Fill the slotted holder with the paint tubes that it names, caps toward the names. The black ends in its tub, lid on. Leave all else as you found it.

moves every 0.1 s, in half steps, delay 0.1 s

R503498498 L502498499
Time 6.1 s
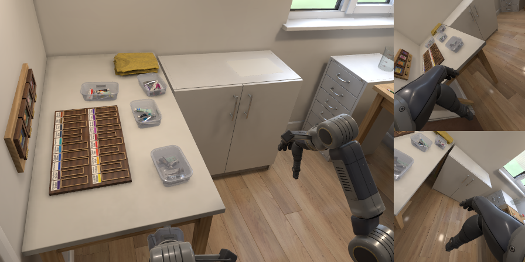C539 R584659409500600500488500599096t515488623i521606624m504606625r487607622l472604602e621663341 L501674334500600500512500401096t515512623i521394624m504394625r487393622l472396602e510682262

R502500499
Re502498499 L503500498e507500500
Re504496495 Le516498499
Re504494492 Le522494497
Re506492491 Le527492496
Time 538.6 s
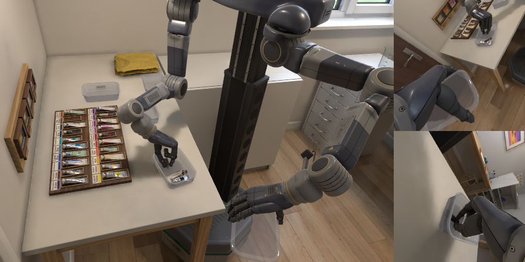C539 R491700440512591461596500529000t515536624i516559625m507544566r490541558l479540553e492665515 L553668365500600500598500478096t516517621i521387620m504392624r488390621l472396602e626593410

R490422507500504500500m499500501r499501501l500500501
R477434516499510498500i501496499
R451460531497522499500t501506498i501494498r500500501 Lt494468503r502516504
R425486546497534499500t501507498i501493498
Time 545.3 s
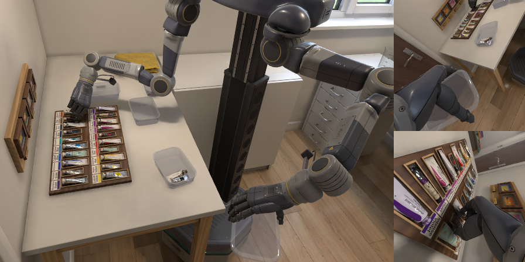C539 R393699500450585485529500404011t515530624i515567625m506544574r490540566l478539560e480665520 L553668365500600500598500478096t516517621i521387620m504392624r488390621l472396602e626593410

Rt500495501
R499500506t500493501
R499490503
R501476502t500492502
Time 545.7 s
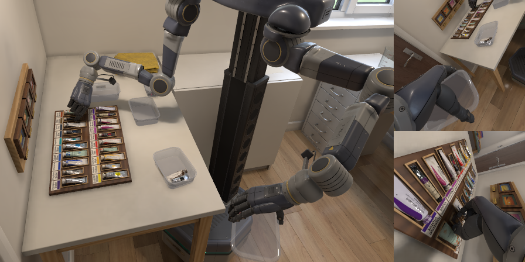C539 R393698501450585485529500404014t515527624i515567626m506544574r490540566l478539560e480664520 L553668365500600500598500478096t516517621i521387620m504392624r488390621l472396602e626593411

R500456500t500496501
R501444497t500501500
R502460499t500503499
hold
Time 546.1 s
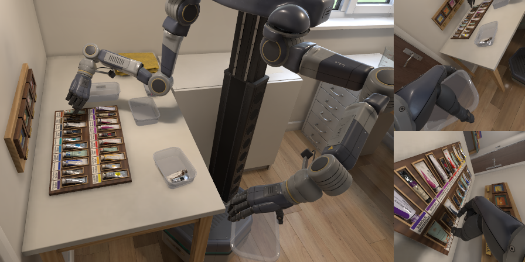C539 R393689500450585485529500404016t515525625i515567626m506544574r490540566l478539560e478664519 L553668365500600500598500478096t516517621i521387620m504392624r488390621l472396602e626593410

hold
hold
R496502498501500502500t500503499i500497499
R494508492504502502500t501507498i501493498m500499498r500500498l501500498
R497520492t500501500i500498500m500499500r499500500l501500500
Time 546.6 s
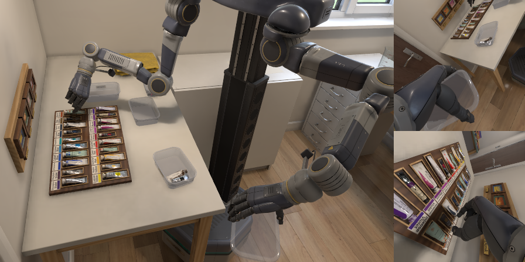C539 R392689500449585486529501404013t515527624i516566625m506544574r490540566l478539560e478664519 L553668365500600500598500478096t516517621i521387620m504392624r488390621l472396602e626593411

R502532499t500503500i500497500m500500499r500500499l500500499e508500497
R501536502t500505499i500495499m500500497r500500497l500500497
R499534503t500498501i499503501m500500501r500500501l500500501
R501524504i499505501
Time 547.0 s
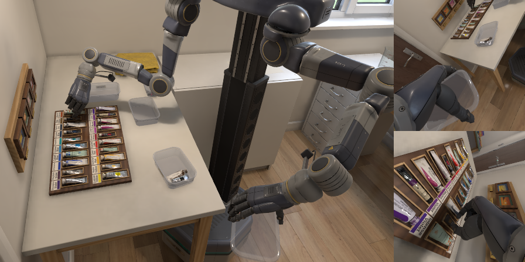C539 R392696499449585487528502404005t515533623i516560624m507543571r490540563l479539557e480664519 L553668365500600500598500478096t516517621i521387620m504392624r488390621l472396602e626593411

R501512504r500500502l500500502 Lt495468503i501533507r500516504
R501504504r500500501
R499500506
R498500508
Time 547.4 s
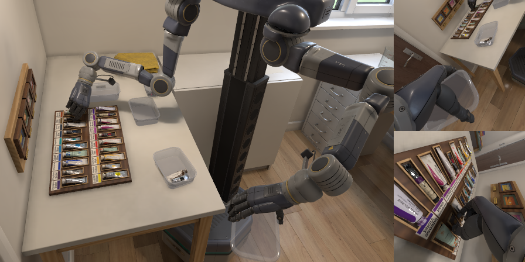C539 R392698499449585487528502404012t515528625i515566625m507543574r490540566l478539560e481664519 L553668365500600500598500478096t516517621i522387620m504392624r488390621l472396602e626593410

R498500511
R498500511
R498500511t500498500
R497500509
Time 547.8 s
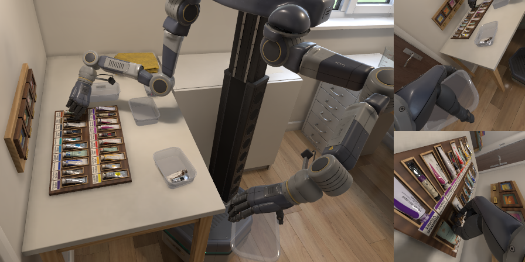C539 R392698501449585487528502404012t515528624i515567626m507543574r490540566l478539560e480664519 L553668365500600500598500478096t516517621i522387620m504392624r488390621l472396602e626593410

R498500508
Ri500497499
R499498506
R499488503i501496499
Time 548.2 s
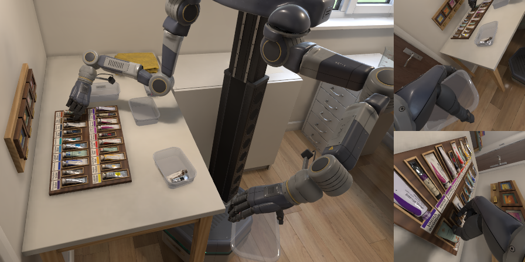C539 R391698501449585487528502404014t515528624i515569626m507543574r490540566l478539560e479664519 L553668365500600500598500478096t516517621i522387620m504392624r488390621l472396602e626593410

R499474503i501495499
R502454499i500499500
R501444497
R502462499
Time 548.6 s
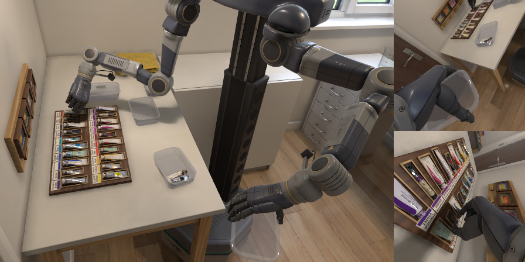C539 R392691501449585487528502404012t515527624i515566625m507543574r490540566l478539560e478663518 L553668365500600500598500478096t516517621i522387620m504392624r488390621l472396602e626593410

R501486502
hold
hold
hold
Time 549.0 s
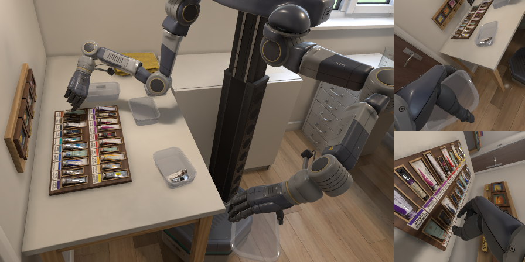C539 R392688501449585487528502404013t515527624i515566625m507543574r490540566l478539560e477663518 L553668365500600500598500478096t516517621i522387620m504392624r488390621l472396602e626593410

R500504500497500499500t500505500i500496500
R499510496496498498500
R497520492i500496500
R496524491t500504500i500496500
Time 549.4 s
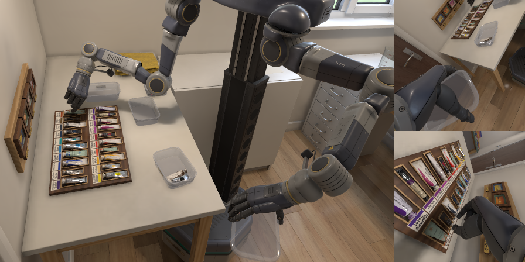C539 R391690500450585485529500404006t515532624i515562625m507543574r490540566l478539560e477663518 L553668365500600500598500478096t516517621i522387620m504392624r488390621l472396602e626593411

R499526491t500504500i501496500 Li500533507r502516504
R499524496t500504500i501495500
R502522499t500504500i501495500
R501518502t500504500i500496500
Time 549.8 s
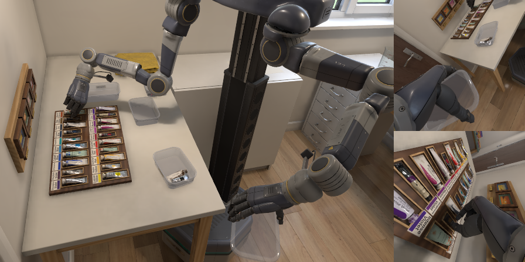C539 R391695498450585485529500404000t515536624i516558625m507543574r490540566l478539560e478663518 L553668365500600500598500478096t516517621i522387620m504392624r488390621l472396602e626593410

R501512502t500504500i500495500
R499508503t500504500i500495500
R499508503t500504500
R501506502t500502499i501497499
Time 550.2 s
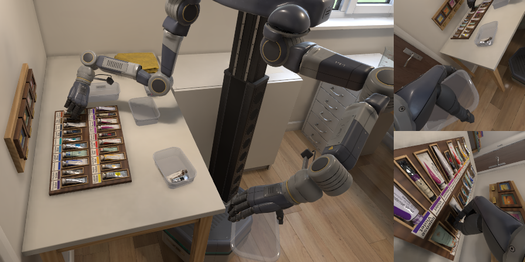C539 R391698498450585485529500404000t515540625i516553626m507543574r490540566l478539560e479664519 L553668365500600500598500478096t516517621i522387620m504392624r488390621l472396602e626593410

R499504503498498501500t500507498i501492498m500500498r500500498l501500498
R499502503498496501500t500506498i501494498m500500497r500500497
R499500506500496500500i501494498m500500497r500500497l501500497
R497500507500496500500m500500497r500500497
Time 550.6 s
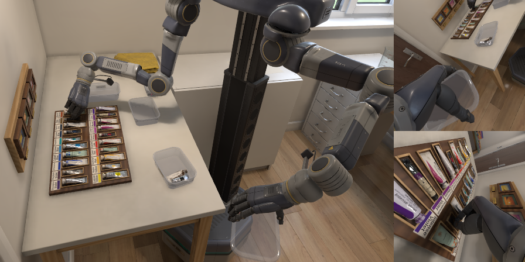C539 R391699498450585483531500405000t515541624i517552626m507543571r490540564l479539557e478664519 L553668365500600500598500478096t516517621i522387620m504392624r488390621l472396602e626593410

R499500506m500500497l500500498
R501498504r500501498l500501498
R501490502
R501476502
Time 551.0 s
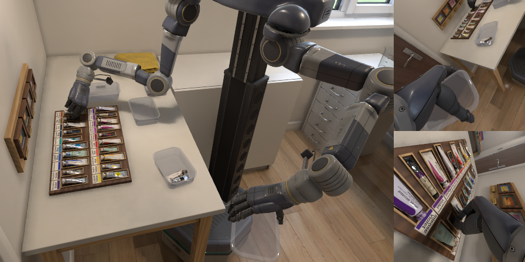C539 R391698499450585483532500405000t515541624i517552626m507543568r490541561l479540555e477663519 L553668365500600500598500478096t516517621i522387620m504392624r488390621l472396602e626593410

R504452502
R505438504
R502456503
Rt501506498i501494498m500501499r500501499
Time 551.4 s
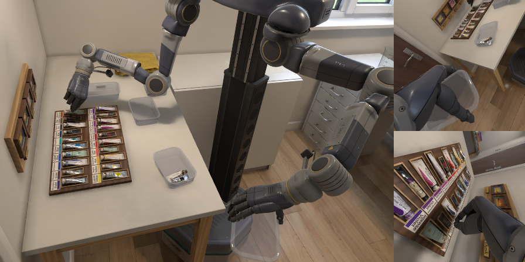C539 R391688499450585483532500405000t515541624i517552626m507543568r490541561l479540555e476663518 L553668365500600500598500478096t516517621i522387620m504392624r488390621l472396602e626593410

Rt501507498i501493498
Rt501505499i501495499
Rt500505499i501494498
Rt500505498i501495498
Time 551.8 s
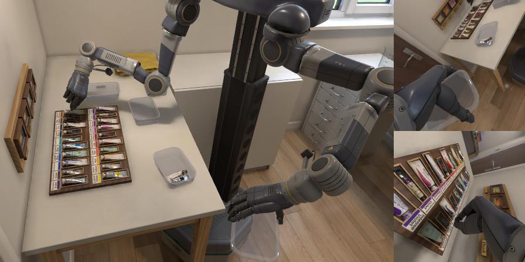C539 R391688499450585483532500405000t515540625i517551625m507544567r490541560l479540555e475663518 L553668365500600500598500478096t516517621i522387620m504392624r488390621l472396602e626593410

Rt500504499i500499500m500499501r500500501l500500501
Rt500503499i500502500m500499504r500499503l500499502
Rm500499505r500499504l500499503
Rt500506498i500498499
Rt500504499i500500499
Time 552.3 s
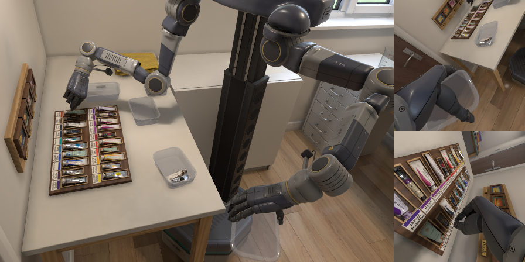C539 R391688499450585483532500405000t515539625i517551625m507543572r490540563l479539557e475663518 L553668365500600500598500478096t516517621i522387620m504392624r488390621l472396602e626593410

Rt500503499i500501500r500500501l500500501
Rm500500501
Rt500503499i500502500r500500501l500500501
hold
Ri500501500
hold
hold
hold
hold
hold
hold
hold
hold
Ri500502500
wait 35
Li499533507r500516504l501501501
hold
hold
hold
Ri500501500
hold
hold
Ri500502500
hold
hold
Li500533507r501516504l499500500
hold
hold
hold
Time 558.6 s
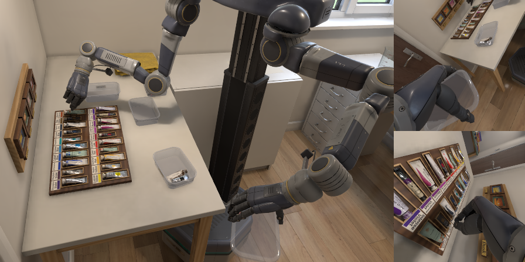C539 R391688499450585483532500405000t515539625i518550625m507543573r490540565l478539559e476663518 L553668365500600500598500478096t516517621i521387620m504392624r488390621l472396602e626593410

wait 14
R506490501501502497500 L497498507500504500500
R514478495501510494500e508500490 L491498516500512500500
R528454484502524489500 L478498532500532500500
R545434474504538481500 L465498545502550499500
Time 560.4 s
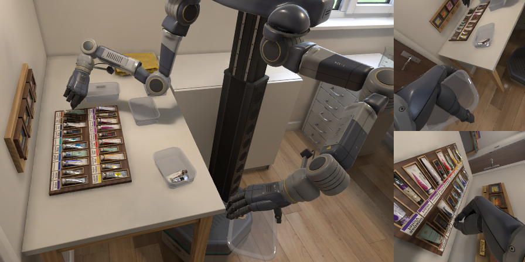C539 R395682498453587488523500403000t515539625i518550625m507543573r490540565l478539559e478663516 L551668368500600500594500466096t516517621i521387620m504392624r488390621l472396602e625594409

R558426468504548473500 L458498555503562498500
R565432464501556470500 L453500563503568498500
R566454462497560471500 L451500567502570499500
R566478465494560470500 L451498567502572499500
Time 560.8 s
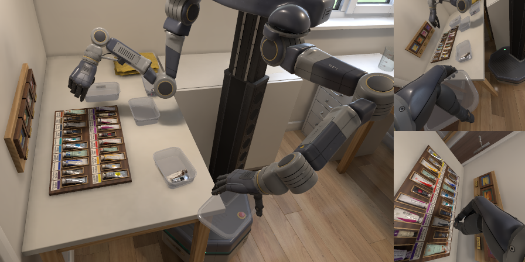C539 R409669490470595505483500401000t515539625i518550625m507543573r490540565l478539559e485664515 L541668381502600501566500425096t516517621i521387620m504392624r488390621l472396602e614594400

R567492467489558469500 L453498566502572499500
R564496466485558471500 L452498564503570498500
R558498471486554476500 L450498565502570496500
R549500476487546480500 L451498567501570497500
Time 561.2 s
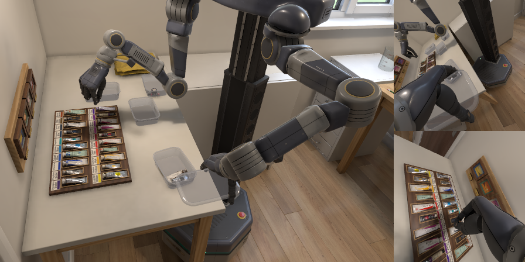C539 R424668482493600504444500417000t515539625i518550625m507543573r490540565l478539559e494666522 L530668395504600501518501402096t516517621i521387620m504392624r488390621l472396602e596594392

R534500486491530487500 L451502567499570498500
R518500495494514492500 L451508567499570498500
R506500498498506497500 L451522567501570497500t494468503i501533507r502516504l499500500
L453536566501570497500
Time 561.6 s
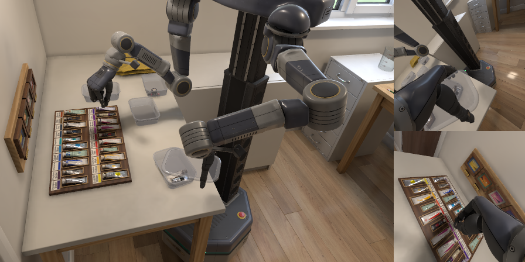C539 R429668480500600500432500427000t515539625i518550625m507543573r490540565l478539559e496667526 L520671409506600498464501407096t516517621i521387620m504392624r488390621l472396602e574595388

L453550566499570498500
L454556565496570498500
L457552561496564498500
L462542555499556498500
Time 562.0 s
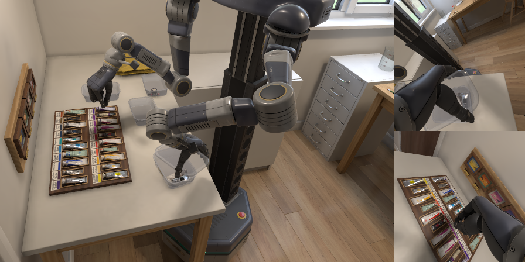C539 R428668480500600500432500427000t515539625i518550625m507543573r490540565l478539559e496667526 L509682422506600494422501437096t516517621i522387620m504392624r488390621l473396602e549601393

L476526536500538500500
L491512518500520500500
Ri500501500 L497504507
L501500502
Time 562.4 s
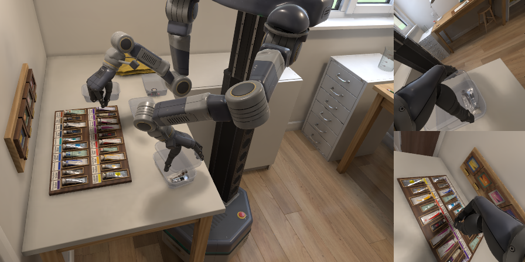C539 R428668480500600500432500427000t515539625i518550625m507543573r490540565l478539559e496667526 L505686427506600492412501453096t516517621i522387620m504392624r488390621l473396602e540603397

hold
hold
hold
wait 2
R504498499 L503500501
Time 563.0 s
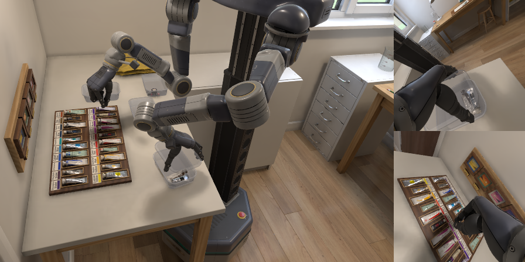C539 R428668480500600500432500427000t515539625i518550625m507543573r490540565l478539559e496667526 L505686427505600493412501453096t516517621i522387620m504392624r488390621l472396602e540603397

hold
hold
Ri499502500 L503498501
hold
Ri500502500
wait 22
Lt495468503i499533507
hold
hold
hold
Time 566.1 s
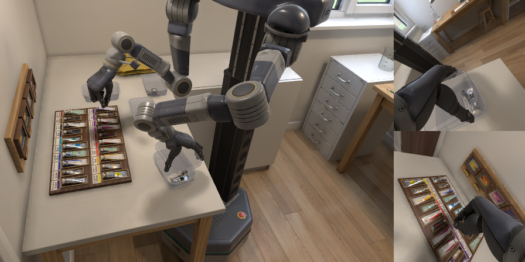C539 R429668480500600500432500427000t514539625i518550625m507543573r490540565l478539559e496667526 L506686427505600493412501453096t516517621i521387620m504392624r488390621l472396602e540603397

L492502496497502499500t495472503i500531507r501515503
L486506490494504499500t495480503i500527507m500509502r501513503
R501500502 L489514491496504498500t495484502i500523506m500507501r500512503
L495524496t495486502i500521506m500506501r500510503
